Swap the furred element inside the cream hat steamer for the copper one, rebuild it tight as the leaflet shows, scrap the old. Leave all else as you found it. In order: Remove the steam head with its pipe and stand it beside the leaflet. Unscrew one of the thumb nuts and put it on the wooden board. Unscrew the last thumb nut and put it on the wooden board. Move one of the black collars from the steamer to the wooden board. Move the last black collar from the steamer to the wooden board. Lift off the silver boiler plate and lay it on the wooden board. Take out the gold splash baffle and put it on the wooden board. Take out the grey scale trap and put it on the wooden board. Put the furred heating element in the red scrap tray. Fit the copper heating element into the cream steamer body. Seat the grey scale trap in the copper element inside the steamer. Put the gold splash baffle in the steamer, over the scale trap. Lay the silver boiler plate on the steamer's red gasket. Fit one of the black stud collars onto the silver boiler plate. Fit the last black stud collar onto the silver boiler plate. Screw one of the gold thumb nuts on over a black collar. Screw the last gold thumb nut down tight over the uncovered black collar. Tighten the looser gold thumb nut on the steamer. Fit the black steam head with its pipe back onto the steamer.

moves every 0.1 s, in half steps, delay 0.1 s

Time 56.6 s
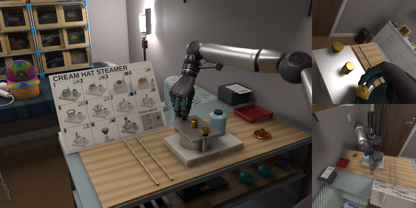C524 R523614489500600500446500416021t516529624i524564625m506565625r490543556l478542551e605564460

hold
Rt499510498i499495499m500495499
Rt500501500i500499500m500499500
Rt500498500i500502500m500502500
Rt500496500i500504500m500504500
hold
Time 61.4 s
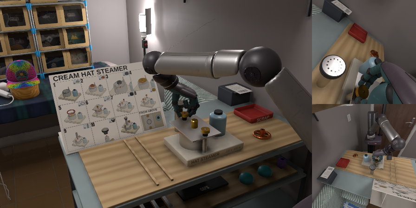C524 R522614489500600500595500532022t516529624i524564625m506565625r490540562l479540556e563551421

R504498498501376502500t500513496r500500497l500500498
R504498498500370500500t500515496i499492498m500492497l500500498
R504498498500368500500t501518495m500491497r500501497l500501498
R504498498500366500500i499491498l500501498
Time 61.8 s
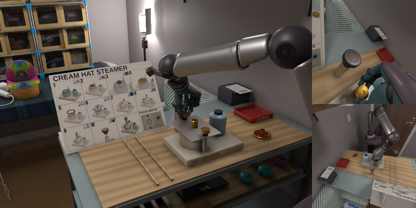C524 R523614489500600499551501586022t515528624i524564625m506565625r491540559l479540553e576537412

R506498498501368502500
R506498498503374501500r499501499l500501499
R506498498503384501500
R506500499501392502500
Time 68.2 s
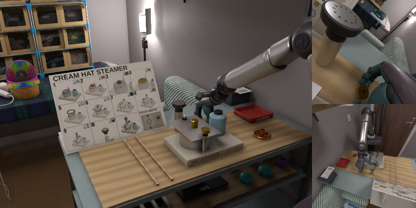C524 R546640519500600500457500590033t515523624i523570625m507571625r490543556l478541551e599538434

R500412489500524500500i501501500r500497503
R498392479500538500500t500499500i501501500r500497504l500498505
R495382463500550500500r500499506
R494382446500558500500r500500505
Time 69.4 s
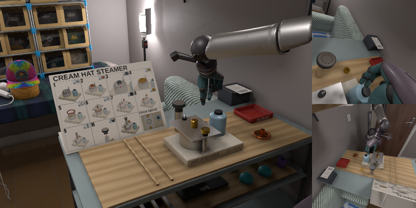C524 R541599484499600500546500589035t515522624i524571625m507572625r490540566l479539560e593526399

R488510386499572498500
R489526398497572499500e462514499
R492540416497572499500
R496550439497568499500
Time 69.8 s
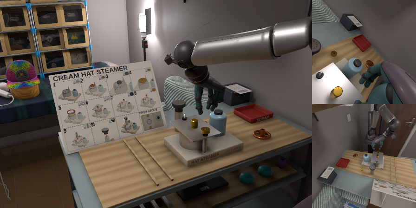C524 R538601466499600501579500562035t515522624i524571625m507572625r490540566l479539560e589527395

R497556462497554499500
R500558480497538499500
R503554492499522498500
R503542497
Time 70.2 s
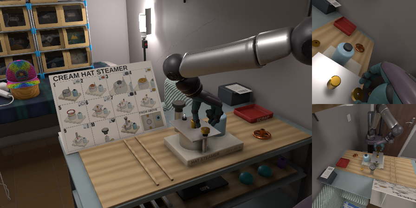C524 R537610459500600500594500535035t515522624i524571625m507572625r490540566l479539560e581531397

R504526498
hold
hold
hold
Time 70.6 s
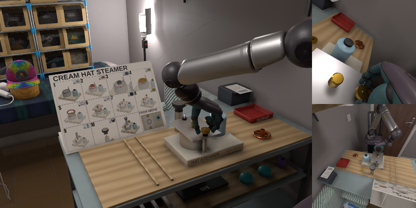C524 R537614459501600500595499533035t515522624i524571625m507572625r490540566l479539560e578532398

Rt500502500i500498500m500497500
Rt500504500i500496500m500495500
Ri500496500m500495500
Rt500504500i500496500m500495500
Rt500503500i500496500m500495500
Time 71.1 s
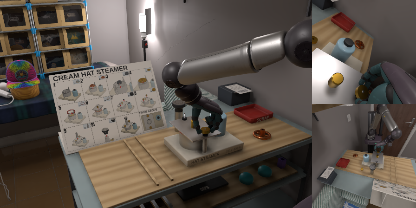C524 R537614459501600500594499533027t515525624i524567625m507567625r490540566l479539560e578532398

Rt500503500i500496500m500497500
Rt500498500i500495500m500500499
Rt500505499i500498499m500496498
Rt501514496i499495498m499492497r500500497l500500498
Rt501517496i499494498m499491497l501500497
R502498499501498502500r500500497
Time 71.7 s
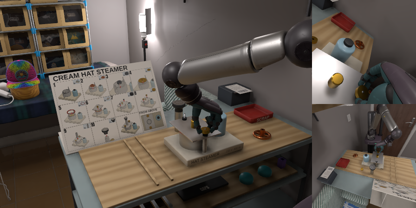C524 R537614459501600500595499533023t515527624i524564625m507565625r490540566l479539559e578532398

R502498499499468503500i499493498r500500497l501501497
R504498498498426501500m500491497r500500497
R504498498500392500500r500500497l500500498
R504498498500376500500r500500497l500500498
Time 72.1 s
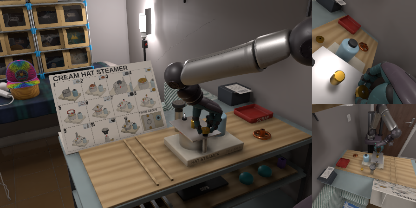C524 R537615459500600500588500548021t516528624i524564625m506565625r490540562l479540555e582530397

R504498498501370502500t500518495i499492498m500491497l500500498
R504498498501368502500t500520493i498491497m500490496r500501497l500501498
R504498498503370501500t500522493l500501498
R504498498503374501500
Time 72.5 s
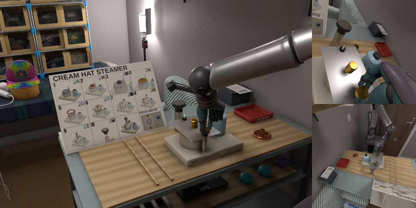C524 R537614459500600499532501595021t516528624i524563625m506564625r491540559l479540553e600524392

R504498498503388501500m499490496r499501499l500501499
R504498498501408502500i499491497l500501499
R504498500501424502500
R504498500501432502500t499520493i499490497m500489496r500501499
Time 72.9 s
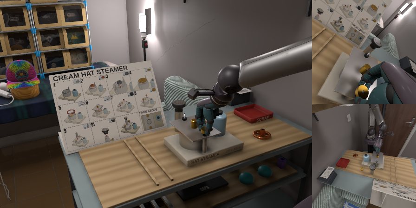C524 R537614459501600499465501594021t516529624i523564625m506564625r490541557l478542551e613522388

R505498502501436502500
R505498502500438500500
R505498502500440500500
R503498503500440500500
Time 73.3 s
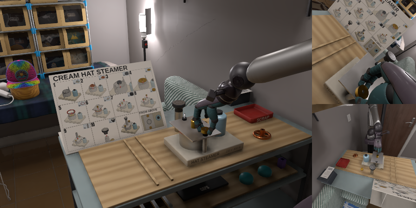C524 R537614459501600500432501573021t516529624i524564625m506565625r490542556l478542551e616522388

R503498503499436503500
R503498503499428503500
R503498503499418503500
R502498504499408503500
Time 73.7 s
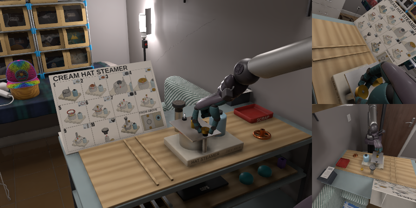C524 R537614459501600500410501543021t516529624i524564625m506565625r490542556l478542551e613522390

R502498504499394503500
R502498504498380501500
R502498504498372501500
R502498504496368502500
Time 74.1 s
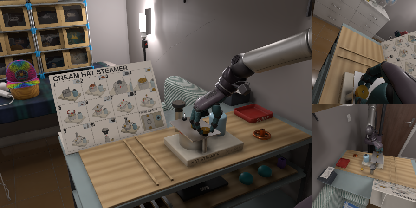C524 R537614459501600501401501485021t516529624i524563625m506564625r490542556l478542551e606524399

R502498504496368502500
R502498504496382502500e438540579
R501498502498420501500
R501498502497460499500t498520493r500501500
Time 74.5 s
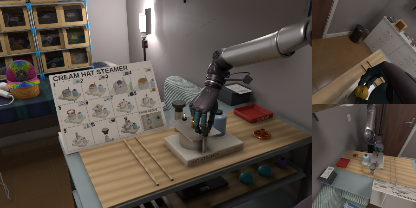C524 R538614459500600501439501421021t516529624i524564625m506564625r490542556l478542551e596530415

hold
hold
hold
R502498499500500500500
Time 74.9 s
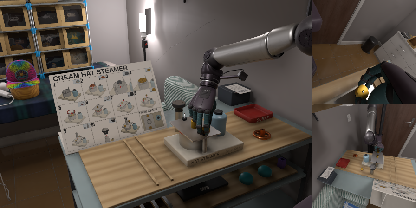C524 R538614459500600500454500411021t516529624i524564625m506565625r490543556l478542551e593532418

hold
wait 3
R502498499
hold
hold
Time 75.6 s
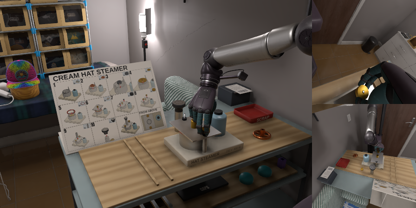C524 R538614459500600500454500411021t515528624i524563625m506565625r490543556l478542551e593531418

hold
Rt499513497i499494499m500493498
Rt500502500i500499500m500499500
Rt500498500i500502500m500502500
Rt500497500i500504500m500504500
Rt500497500i500504500
Rt500498500
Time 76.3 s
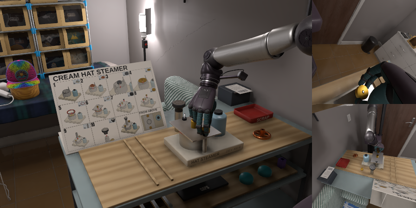C524 R538614459500600500454500411028t515525624i524567625m506568626r490543556l478542551e593531418

Ri500502500m500502500r500499502l500499501
Rr500498504l500499503
R502500499500516500500i500501500r500499503l500499503
R501498502500556500500r500499506l501498506
R502498504500596500500
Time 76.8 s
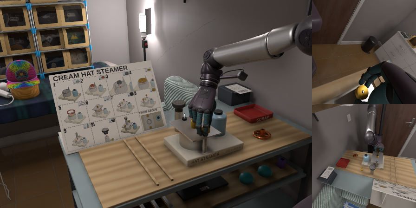C524 R537614459500600500452500412031t515524624i524569625m506570626r490541559l478541553e593531417

R503498503501620502500i500501500r500499505l500500503
R504498500501630502500l500500502
R504498500501632502500r500500502
R504498500501628502500
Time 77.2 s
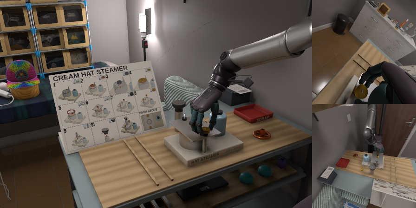C524 R537614460501600500406500465031t515524624i524570625m506570626r490540565l478539558e604524403

R504498500501614502500
R504498498502602499500l500500501
R504498498502590499500
R502496499503578501500
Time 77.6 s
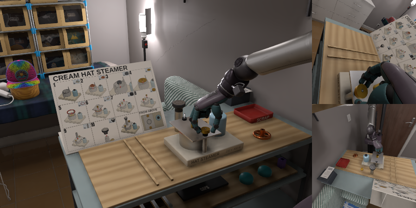C524 R538615460501600499403501525031t515524624i524570625m506570626r490540566l479539559e611522393

R502496499503568501500
R499498498503562501500
R499498498503562501500
R499498498501562502500
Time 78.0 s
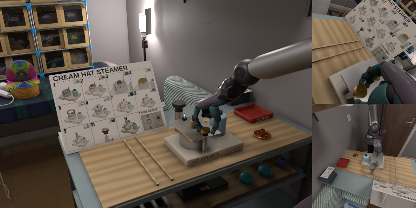C524 R538614460501600499423501563031t515524624i524570625m506570626r490541566l478539560e615522388

R500496500501564502500
R501498502500564500500
R501498502502568499500
R501498502502582499500
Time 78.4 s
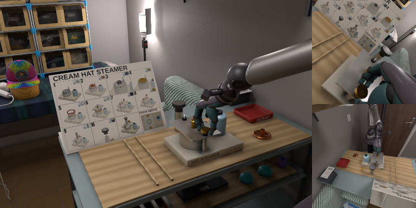C524 R538614459500600499450501587031t515524624i524570625m506570626r490541566l478539560e615522388

R503498501502598499500
R500498500503612501500
R500498500502622499500e401516518
R499498498502630499500
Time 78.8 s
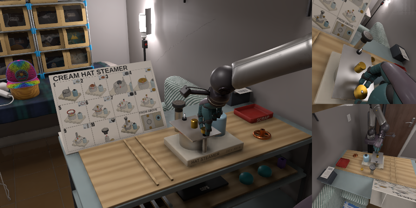C524 R538614459500600499502501600031t515524624i524570625m506570626r490541566l478539560e607522390

R501500497500632500500
R501500497500632500500
R501500497497630499500
R501500497497602499500
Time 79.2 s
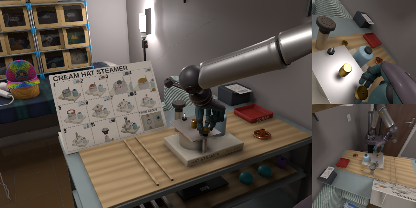C524 R537614459499600501570500571032t515524624i524570625m506570626r490541566l478539560e589527394

R501500497497560499500
hold
R504500498
hold
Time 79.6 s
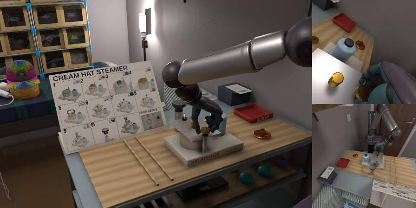C524 R537614459500600500594500533032t515524624i524570625m506570626r490541566l478539560e579532398

hold
hold
Rt500502500i500497500m500497500
Rt500505500i500495500m500494500
Ri500495500
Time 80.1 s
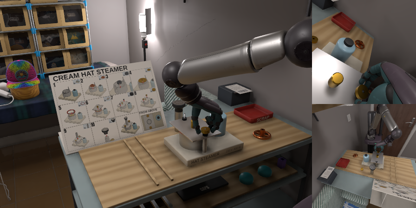C524 R537614459500600500594500533031t515524624i524570625m506570626r490541566l478539560e578532398

Rt500504500i500495500m500494499
Rt500499500i499495500m500499499
Rt500504499i499498499m500496498
Rt501512497i499495498m500493497r500500498l501500498
Rt501516496i499494498m500492497r500500497
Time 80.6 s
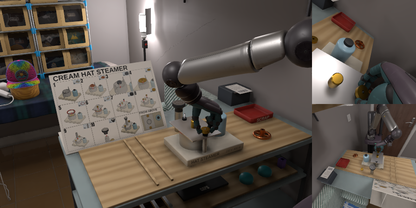C524 R537614459500600500594500533024t515526624i524565626m506565625r490541566l478539560e578532398

Rt501513497m500493498l501500497
R502498499500470500500r500500497l501500497
R504498498500428500500r500500497
R504498498501390502500l500500498
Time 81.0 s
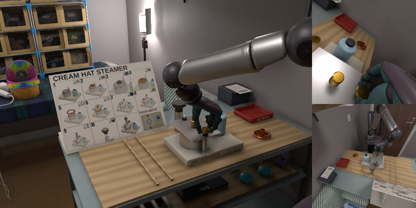C524 R537614459500600500591500541022t516528624i524564625m506565626r490540562l479539556e579532398

R504498498501374502500t500512497r500500497l500500498
R504498498500370500500t500514496i499494498m499492497l500500498
R504498498500368500500t500516495i499493498r500500497l500501498
R504498498500372500500t500518495i499492498m500491497l500501498
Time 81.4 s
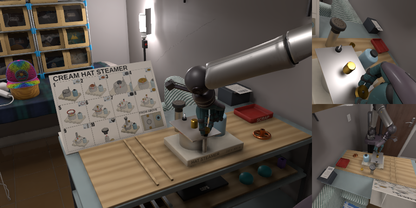C524 R537614459500600499541501591022t516528624i524564625m506565625r491540559l479539554e595525393

R506498498501374502500r499501498
R506498499501388502500l500501498
R506498499501408502500
R504498500501424502500m499490496r500501499l500501499
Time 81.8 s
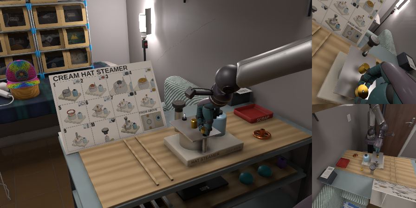C524 R537614459501600499471501596021t516529624i524564626m507565626r490541557l478541552e611522389

R504498500501434502500
R504498500501436502500
R505498502501438502500r500502499
R505498502501440502500
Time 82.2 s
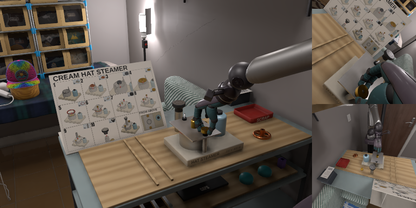C524 R537614459501600500435501576021t516529624i524564626m506565626r490542556l478541551e616522387

R505498502499440503500
R505498502498438501500
R505498502498428501500
R503498501498418501500
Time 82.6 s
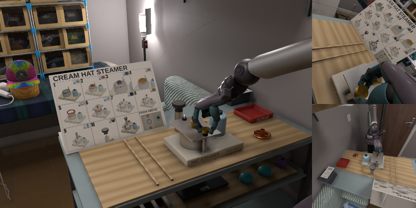C524 R538614459501600500412501548021t516529624i524565626m506565626r490543556l478542551e615522389

R503498501499408503500
R503498501497394503500
R503498501497380503500t498516495i498491497
R503498503496372502500
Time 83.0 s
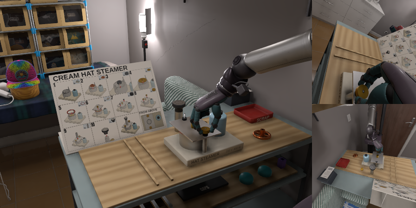C524 R538614459501600501400501494021t516529624i524565626m506565626r490543556l478542551e608523396

R503498501498368501500
R503498501498368501500e429542589
R503498501498380501500
R503498501496420500500
